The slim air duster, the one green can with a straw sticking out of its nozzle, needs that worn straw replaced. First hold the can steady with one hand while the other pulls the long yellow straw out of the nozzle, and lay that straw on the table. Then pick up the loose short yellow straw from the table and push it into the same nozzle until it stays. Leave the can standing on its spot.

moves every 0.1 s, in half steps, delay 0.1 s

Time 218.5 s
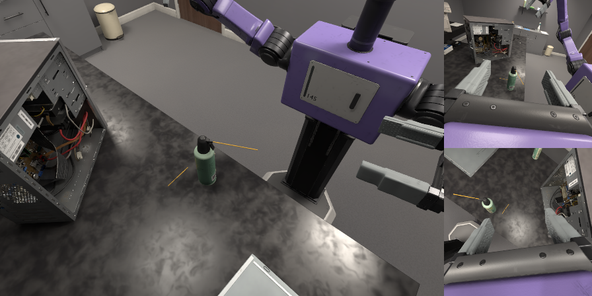C551 R455554400484580442403476494094e485579475 L555570308421514559560500580094e671575317

hold
R500504500 L500504500
R500516500e500516500 L500516500e500516500
R500532500e500532500 L500532500e500532500
R500546500e500546500 L500548500e500546500
R500558500e499556504 L500558500e503552499
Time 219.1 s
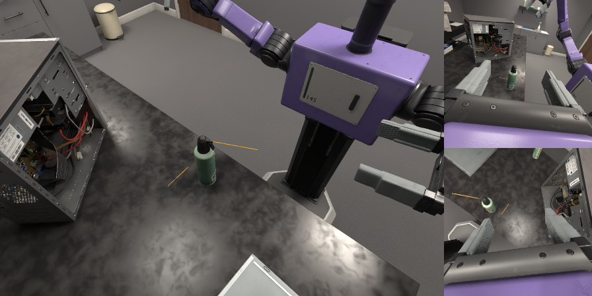C551 R455558400484580442403476494094e485584475 L555574308421514559560500580094e671580317

R500558500e499558504 L500558500e503552499
R500552500e499552502 L500552500e500550500
R500548500e500548500 L500548500e500548500
R500546500e500548500 L502546501e500548500
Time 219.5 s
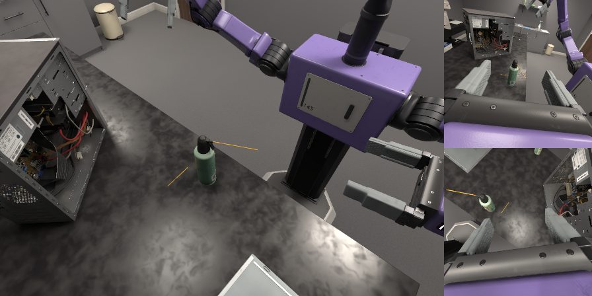C551 R455569400484580442403476494094e485594476 L555585308421514559560500580094e671589316

R500548500e500548500 L502546501e500548500
R500548500e500548500 L500548500e500548500
R502548501e500548500 L500548500e500548500
R502542501e501544498 L500542500e498546499
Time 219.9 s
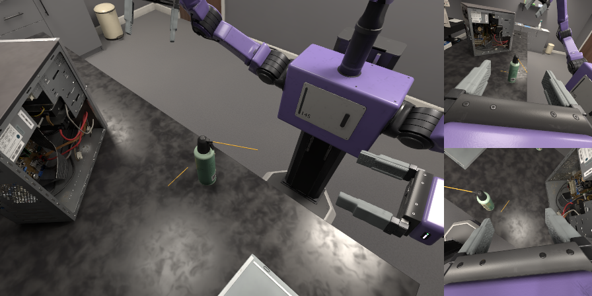C551 R455578400484580442403476494094e485603476 L555594308421514559560500580094e671598316

R500530500e505534493 L500530500e497540501
R500516500 L500516500
hold
hold
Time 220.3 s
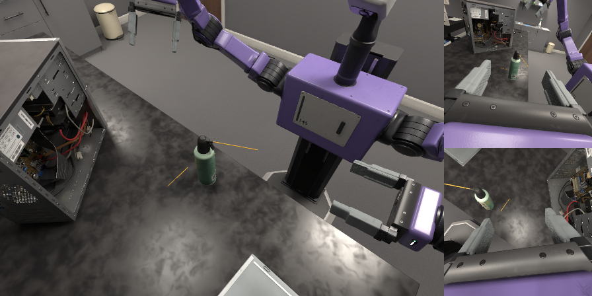C551 R455583400484580442403477494094e485607475 L555599308421514559560500580094e671603317

hold
hold
hold
R505512498498500499500 L490504509499498497460
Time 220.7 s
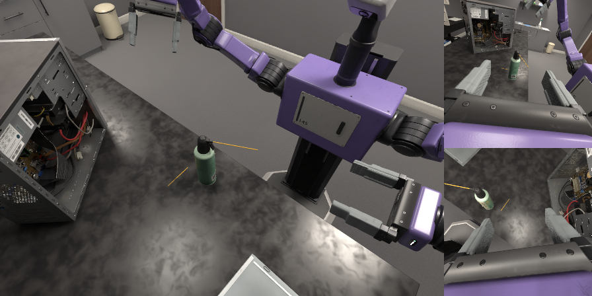C551 R455583400484580442403476494094e485608475 L555599308421514559560500580094e671603317

R513526494497500497500 L479510522498494495460
R525552490492498493500 L459518545495490490460
R534572487488498492500 L442526562493486485471
R542590483486496491500 L429530574490484481500
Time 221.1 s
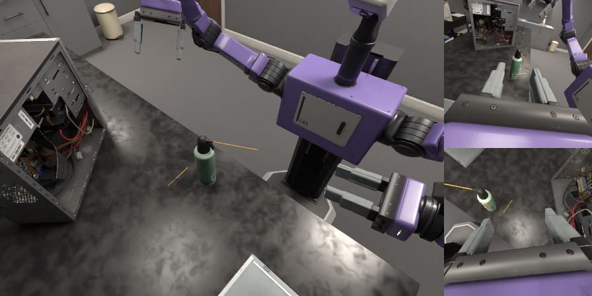C551 R459591398487578439402479494094e484615479 L548602315419520555555498583027e669599319

R547598481485496488500 L425534579490482480500
R550602479485496488500 L422536581490482480500
R550602479483496488500 L422536581490480480500
R550602479483496488500 L424534583490480480500
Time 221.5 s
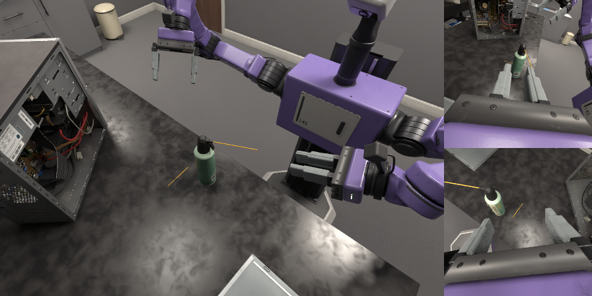C551 R468610394493572431401485494094e485631489 L534608330417534544545497589027e661588325

R550602479483496488500 L424534583490480480500
R550602479486496486500 L424534583490480481500
R550602478485496488500 L424536581490480481500
R547598470485496488500 L428534578490482481500
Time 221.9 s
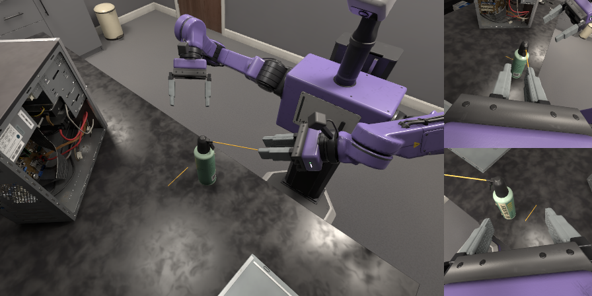C551 R477629390499565424401491493094e490644497 L520615345417547531534498594027e648576338

R543592462483496488500 L434530572491484482500
R533580450485496488500 L448522558495486485500
R525566443487498489500 L463516540495490490500
R515548446490498492500
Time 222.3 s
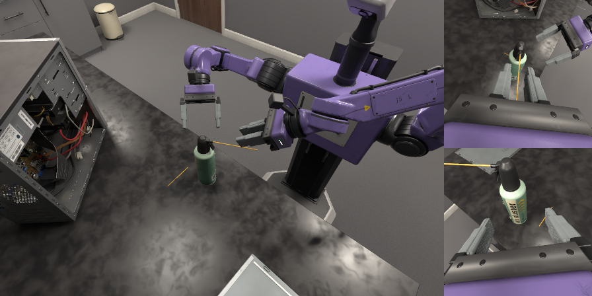C551 R483644382505558419400498492094e494650500 L509619357421557521525500597027e635570354

R509530457491498495500 L494502504
R504516476 L500498500
R501506490
hold
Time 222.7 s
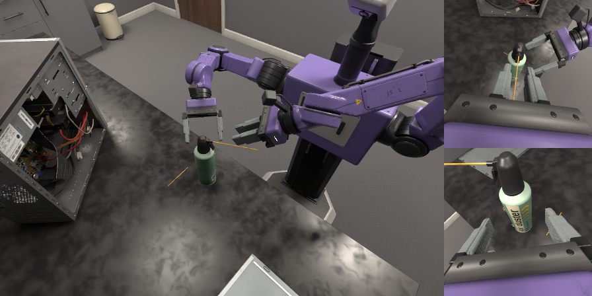C551 R485648376508555417400500491094e493650499 L509620357421557520524500597027e634570355

hold
hold
R502504488498504499494 L498508499500500500495
R503510473498510499500 L495518502
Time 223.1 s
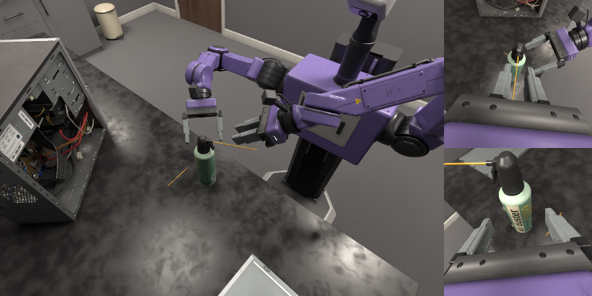C551 R485649375507554416400500492088e493649499 L508620357421557520524500597025e633570355

R506520453496514501500 L489530502
R505524438496518501500 L486536504
R506522434496514501500 L486538504
R504516440 L489534502
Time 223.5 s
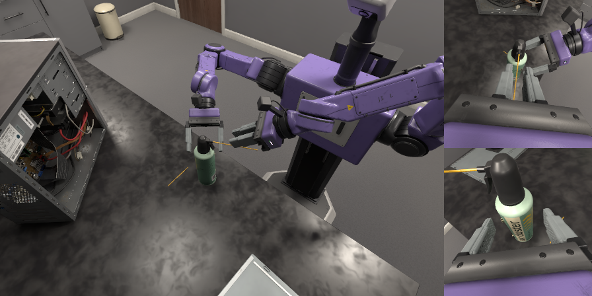C551 R485653365499552415400500501088e488643494 L506626358421558520525500597022e630571353

R503510456498504499500 L493524502
R499506472 L497514501
hold
R499500496
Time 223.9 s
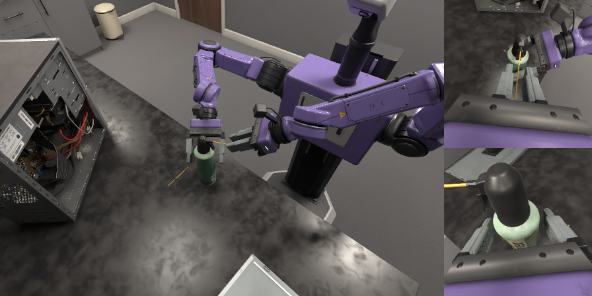C551 R486654359498552414400500503088e484638489 L505630358421558520524500597022e628571351

hold
L500500500
hold
R500500500500500500460
R500498500500500500460
R500498500500500500460
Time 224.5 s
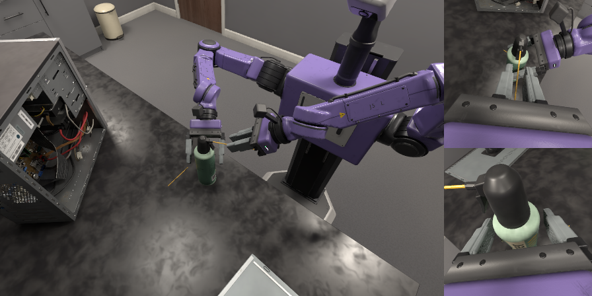C551 R486654359498552414400500503071e484638489 L505630358421558520524500597022e628571351

R500500500500500500490
R500500500499500502490
R500500500499500502490
hold
R500500500
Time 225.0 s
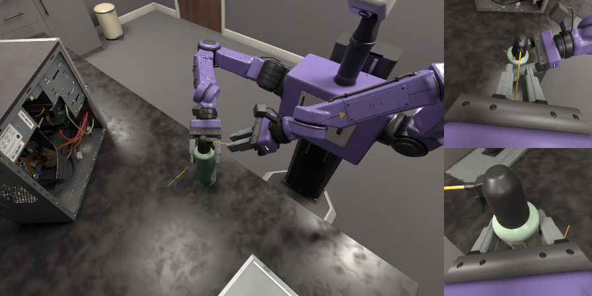C551 R486654359497551414400500503065e484638489 L505630358421558520524500597022e628571351

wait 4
L500502500
L499504502
hold
hold
hold
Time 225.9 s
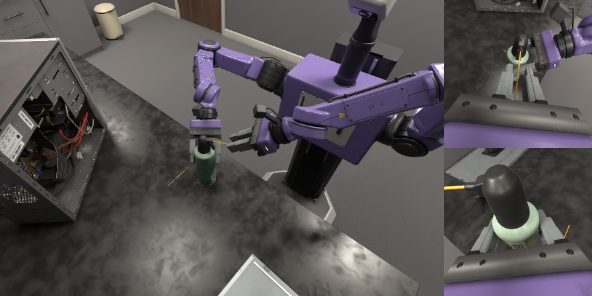C551 R486654359497552414400500503065e484638489 L505630359421558520524500597022e628571351

L503500499500498500478
hold
L500500500
hold
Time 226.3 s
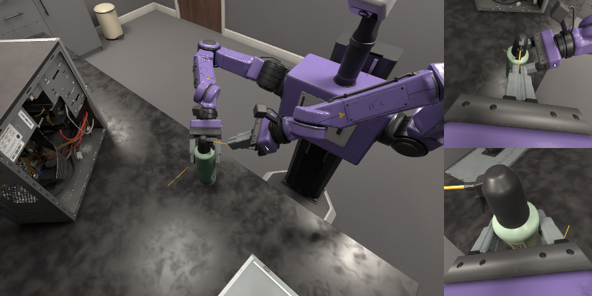C551 R486654359497551414400500503065e484638489 L505630359420557519524500597002e628571352

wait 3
L503500499
L508500496
L517500495
L523498495
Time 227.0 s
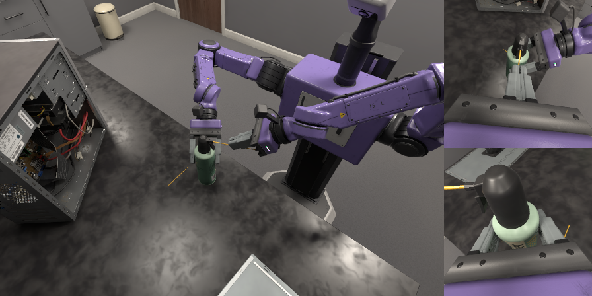C551 R486654359498551414400500503065e484638489 L506630358421557519524500597002e629571351

L525490494
L525480494
L521474495
L516472497
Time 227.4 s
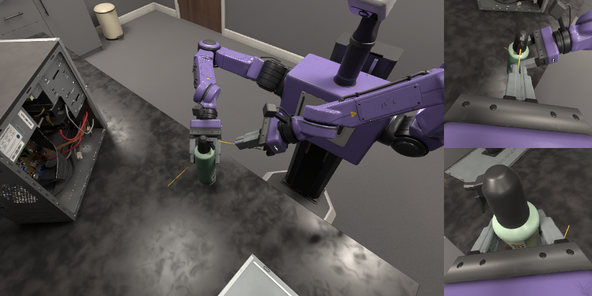C551 R486654359497551414400500503065e484638489 L511627357420557519524500597002e634570352

L507480498
L503490499
hold
hold
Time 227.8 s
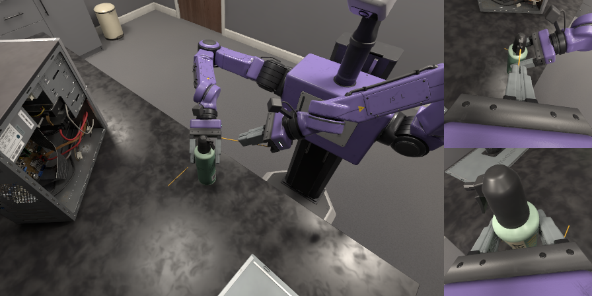C551 R486654359498551414400500503065e484638489 L512625357421558519524500597002e636570354

R500494500 L496516494500498500500
R497486501 L489534490500496500500
R488476504500502500500 L478564479500492500500
R473472511500506500500 L468586472500488500500
R450476522500510500500 L463606466500484500500
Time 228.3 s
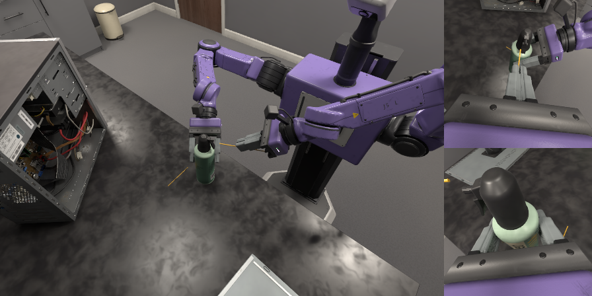C551 R484651359497552414400500504065e484638489 L509632354420558517520500598002e630572349

R429480532500514500500 L462614463500482500500
R414486539500516500500 L462616463500482500500
R407490541500518500500 L461616465500482500500
R404494542500520500500 L465614466499484502500e431564444
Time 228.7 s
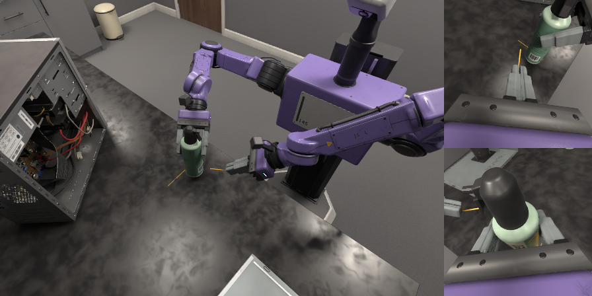C551 R471648365489552415401500513065e487642493 L502653348419558508510499600002e617580338

R402494544500520500500 L471610473499486502500e438568448
R402494544500520500500 L483596483499490502500e453564454
R404492544499520502500 L493578491
R409492542499518502500 L499554497
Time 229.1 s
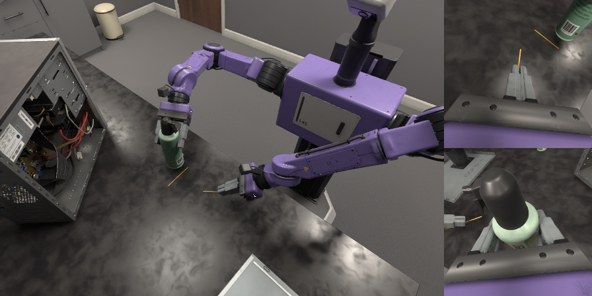C551 R452647374479552417403500525065e489645495 L496673343418557502502500600002e607592330

R418492539500516500500 L501534498
R436494530500514500500 L500518500
R457496521500510500500 L500510500
R477498511
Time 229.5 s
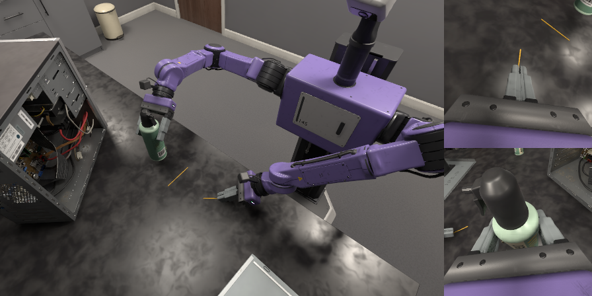C551 R438647380471552420406500534065e489646496 L496679343418557501501500600002e606596327

R490498503
hold
hold
hold
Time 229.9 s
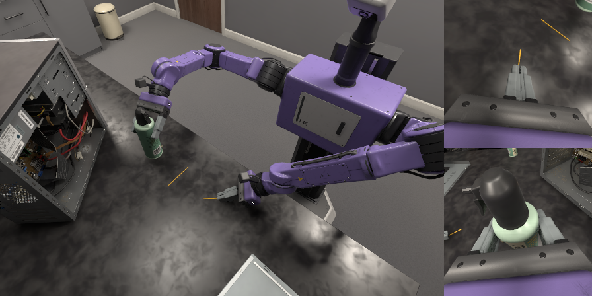C551 R436646381470552420407500535065e489645495 L496679343418557501501500600002e606596327

hold
L500500500500500500500
hold
hold
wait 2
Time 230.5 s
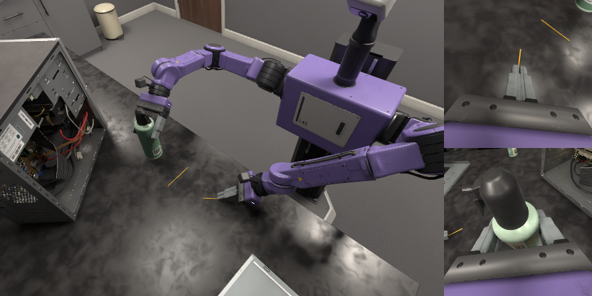C551 R436646381470552420406500535065e489646495 L496679343418557501501500600002e606596326

hold
hold
hold
L500500500500500500517
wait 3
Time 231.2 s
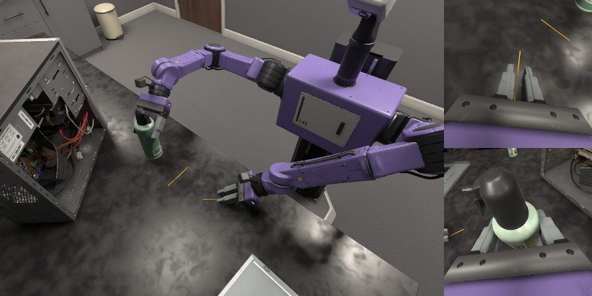C551 R436646381470552420406500535065e489645495 L496679343418557501501500600018e606596327

hold
L502500501501500498500e502504494
Le507514481
Le511526468
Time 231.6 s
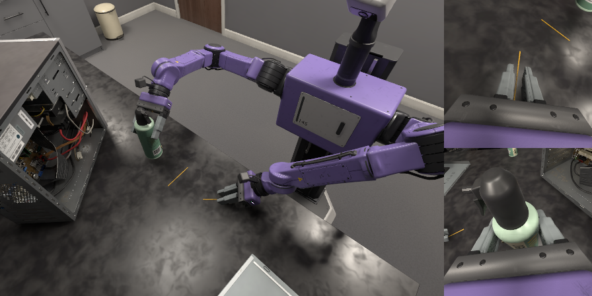C551 R436646381470552420406500535065e489645495 L496679343418557501501500600019e606597325

Le515538459
Le519548454
Le519556452
L500500500e519562452
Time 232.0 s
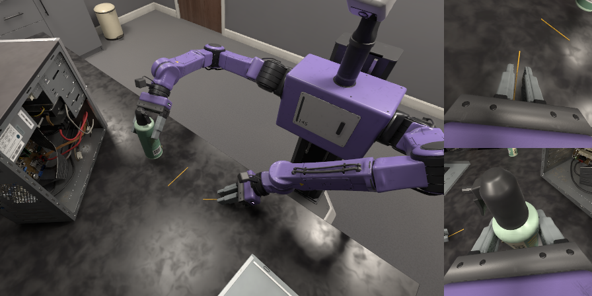C551 R436647381470552420406500535065e489646495 L496679343418557501501500600019e609605317

Le519572452
Le519580454
Le519586458
Le517594464
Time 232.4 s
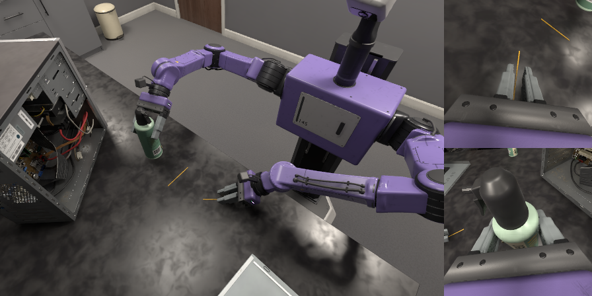C551 R436646381470552420406500535065e489645495 L496679343418558501501500600019e613619309

Le517600470
Le514602478
L500498500e512596485
L500494500e507562492
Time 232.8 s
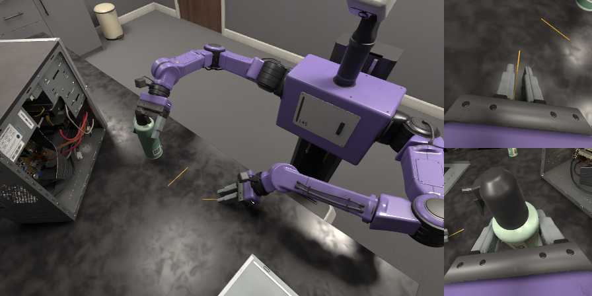C551 R436646381470552420406500535065e489645495 L496679343418558501501500600019e616637304

L499488502
L494472504499498502500
L483460511500494500500
L465458521500488500500
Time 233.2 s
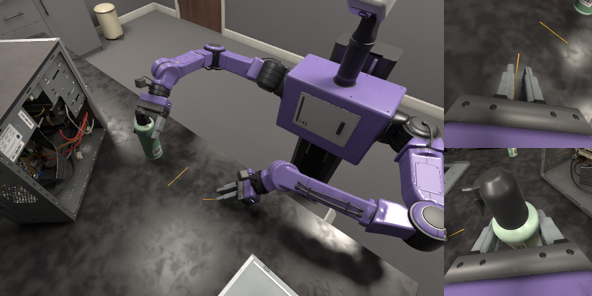C551 R436646381470552420406500535065e489645495 L495675343418557500500500600019e615638305

L450466533500482500500
L437474541500476500500
L429480545500474500500
L429490545500472500500
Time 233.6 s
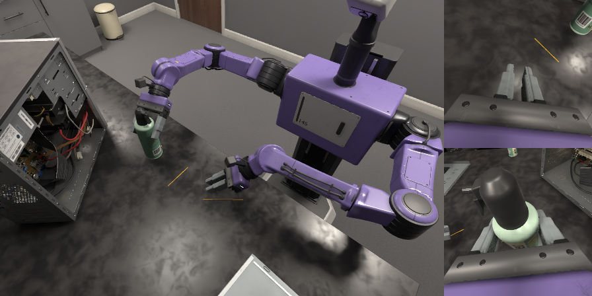C551 R436647381470552420407500535065e489645495 L484670350419558489486499599019e600634313

L431496545499472502500
R502498501 L434506542497472501500
L435512540497474501500
L437514539499474502500
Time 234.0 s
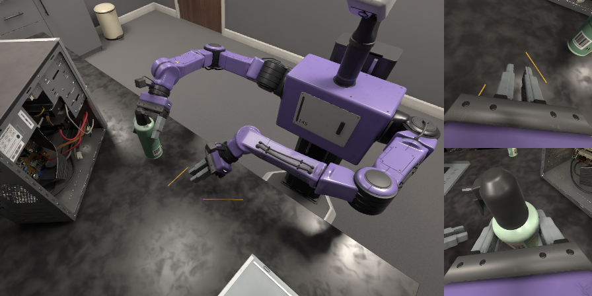C551 R436647381470552420407500535065e489645495 L471670358422558475469500595019e585632327

L444514537499476502500
L458510528499482502500
L474506518500488500500
L488502509
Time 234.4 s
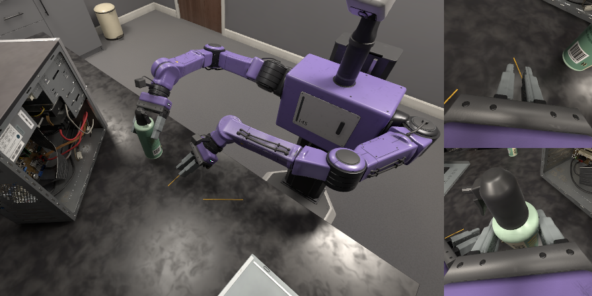C551 R436647381470552420406500535065e489645496 L462672364426558465458500591019e576634341

hold
L501500498
hold
hold
L498506499
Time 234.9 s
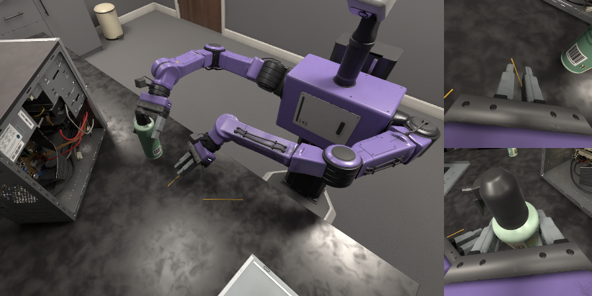C551 R436647381470552420406500535065e489645496 L462673364426558465457500590019e575634342

L494514500
L492526499
L490530499
L492526499
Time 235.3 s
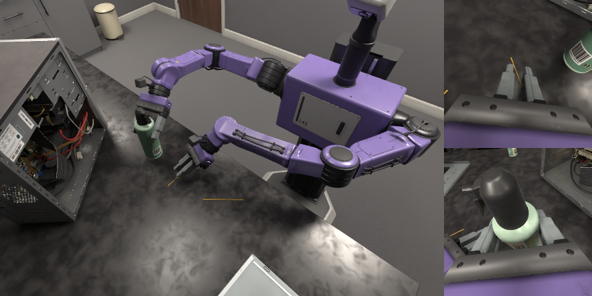C551 R436647381470552420406500535065e489645496 L460677364426558465457500590019e574636344

L496518499
L500510500
L502506501
hold
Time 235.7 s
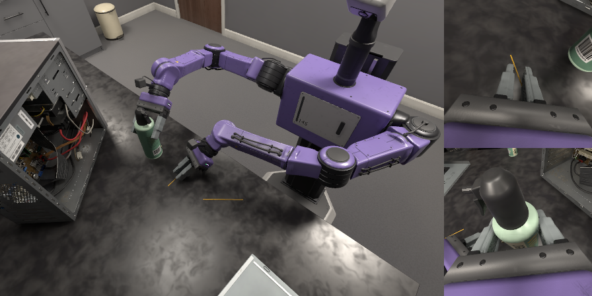C551 R436646381470552420406500535065e489645496 L459679364426557465457500590019e574638344

L502506501500500500500
hold
hold
L502506501501500498482
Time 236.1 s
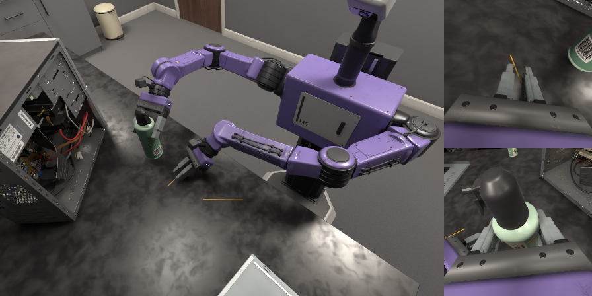C551 R436646381470552420406500535065e489645496 L459679364426557465457500590019e574638344

hold
hold
hold
hold
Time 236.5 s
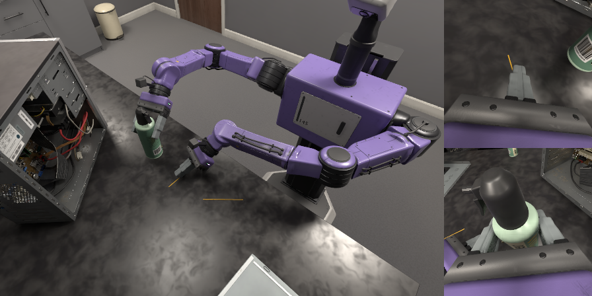C551 R436646381470552420406500535065e489645496 L460679364425556465457500590000e574638344

hold
hold
hold
L500500500500500500500
